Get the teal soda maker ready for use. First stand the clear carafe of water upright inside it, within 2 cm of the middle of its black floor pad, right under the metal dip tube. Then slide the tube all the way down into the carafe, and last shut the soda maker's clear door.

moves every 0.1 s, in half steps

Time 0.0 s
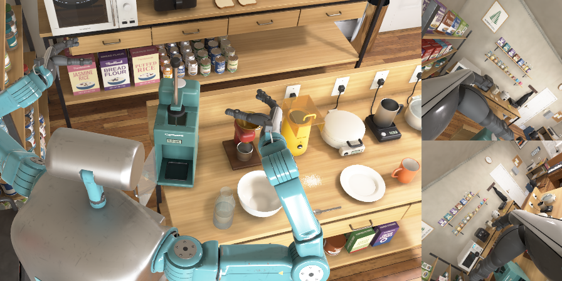C549 R536701460429509570571512570096t515488623i521606624m504606625e576758381 L418720528586509550551495414096t515512623i521394624m504394625e339767491

hold
R500504500 L500504500
R500516500e500516500 L500516500e507522507
R501534502e500532500 L500532500e513542513
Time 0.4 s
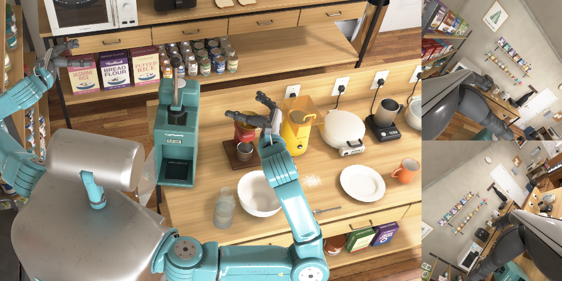C549 R536704460429509570571512570096t515488623i521606624m504606625e576759381 L418723528586509550551495414096t515512623i521394624m504394625e340769491

R501548502e501544494 L501548502e524564520
R501546502e502544496 L499548503e534570528
R500544500e501544502 L499544503e539568532
R500544500e502544503 L501542502e541564532
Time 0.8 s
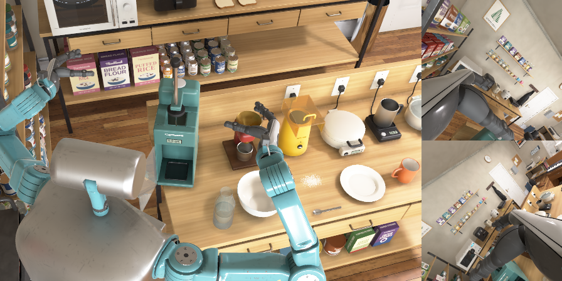C549 R536714460429509570571512570096t515488623i521606624m504606625e577769380 L418733528586509550551495414096t515512623i521394624m504394625e347783497

R500544500e501544502 L501544502e540562531
R500544500e501544502 L501544502e533558523
R500542500e502542503 L502544503498500501500e517548515
R499540498e501540504 L503544505e505540507
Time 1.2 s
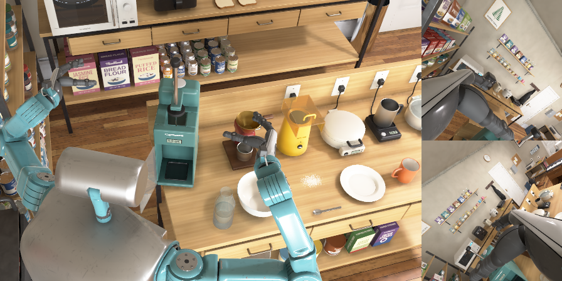C549 R536723460429509570571512570096t515488623i521606624m504606625e577778381 L418742529586510550551495414096t515512623i521394624m504394625e353795502

R499530498e503536512 L502536503e499530506
R499516498e501520512 L501518502e501516504
R500504500
hold
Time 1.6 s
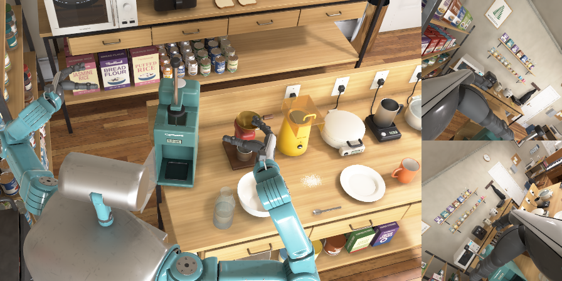C549 R536726460429509570571512570096t515488623i521606624m504606625e577783382 L419745529586510550551495414096t515512623i521394624m504394625e353799503

L499502498
hold
hold
R501502504
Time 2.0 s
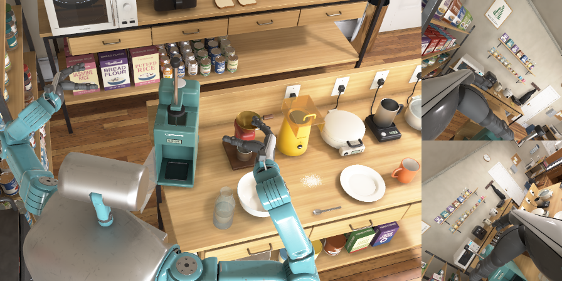C549 R536726460429509570571512570096t515488623i521606624m504606625e577783382 L418746529586510550551495414096t515512623i521394624m504394625e353800502

R503504512499500503500
R506508527501500504500e501506502
R512514545501500509500e499502503
R517520564501500512500e500504507
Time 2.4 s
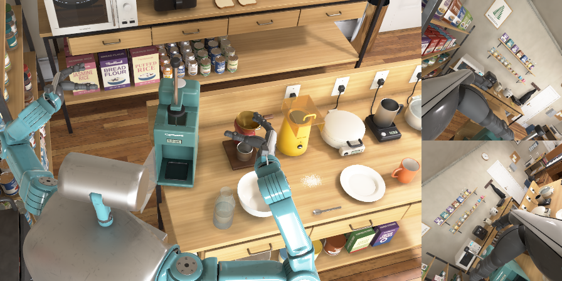C549 R538728467429505570570515570096t515488623i521606624m504606625e577784383 L418746529586510550551495414096t515512623i521394624m504394625e353800502

R520532579502500513500e500512514
R522546589503502515500e500516514
R526564598501502516500e499514516
R527582603500502514500e499516516
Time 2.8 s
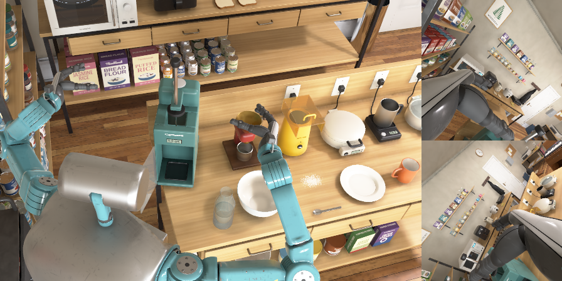C549 R542737484429498570568521570096t515488623i521606624m504606625e577786386 L418746529586510550551495414096t515512623i521394624m504394625e353800502

R524600602501502512500e499520516
R521622597501502509500e499524516
R518642587502500506500e497526514
R517660571501498502500e497528507
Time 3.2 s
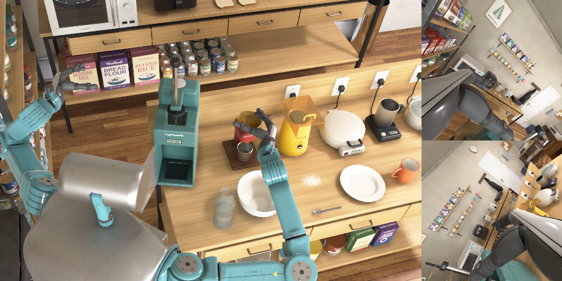C549 R547762505429493570567525570096t515488623i521606624m504606625e577791390 L418746529586510550551495414096t515512623i521394624m504394625e353800503

R514676549499496496500e497530502
R515690521499496488500e497530495
R518698495500496483500
R522694468500494478500
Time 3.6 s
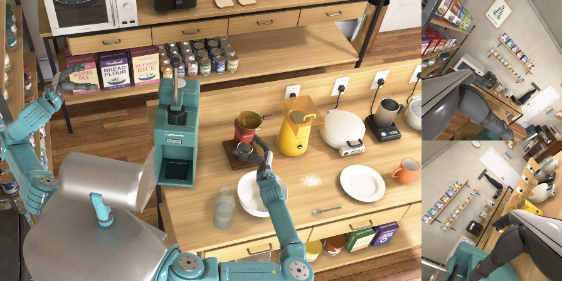C549 R550807510426499567566518573096t515488623i521606624m504606625e576798389 L418746529586510550551495414096t515512623i521394624m504394625e353800502

R523680448500494476500e496526473
R521658435503496476500e497520471
R516638428501496477500e496518473
R512614429501496480500e497512475
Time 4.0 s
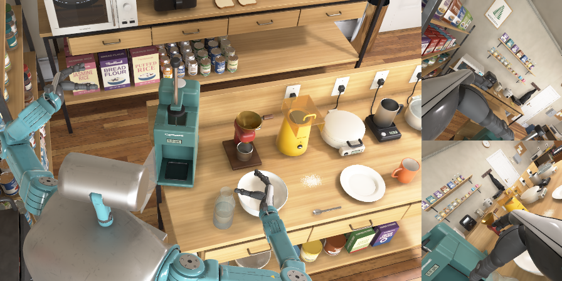C549 R554837498425510565566507575096t515488623i521606624m504606625e575803383 L418746529586510550551495414096t515512623i521394624m504394625e353800502

R506590435501496484500e498510482
R504566449501496487500
R501542466
R500520483499498496500
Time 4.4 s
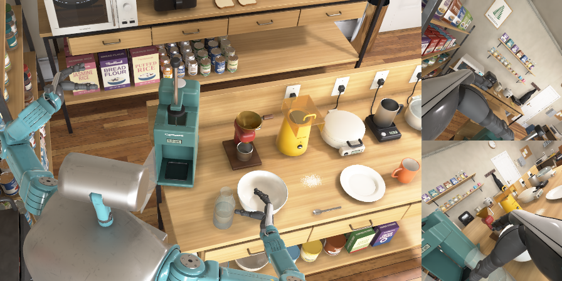C549 R555852486424517563564500577096t515488623i521606624m504606625e575805379 L418746529586510550551495414096t515512623i521394624m504394625e353800502

R501506494
hold
hold
R493504505t500502501i500498501m500498500
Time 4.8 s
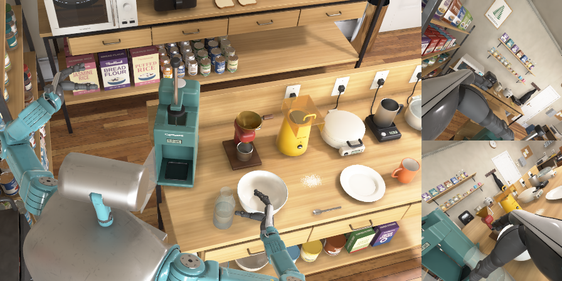C549 R555853485424518563564500577096t515488623i521606624m504606625e575805379 L418746529586510550551495414096t515512623i521394624m504394625e353800502

R485510510t500507501i500493501m500492500
R476518519t500511501i500489501m500488500
R468522524t500512500i500487500m500488500
R460526530t500512500i500489500m500488500
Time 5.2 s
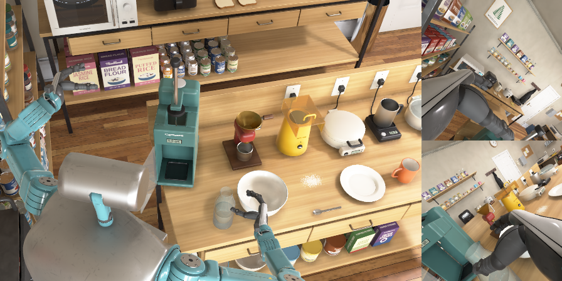C549 R549857490424517563564500577076t515501624i521592625m504593625e574809382 L418746529586510550551495414096t515512623i521394624m504394625e353800502

R455526533t500505500i500498500m500498500
R456522535t500518500i500489500m500493500
R458516534t500503500i500497500m500496500e487526531
R464510529t500512500i500493500m500495500
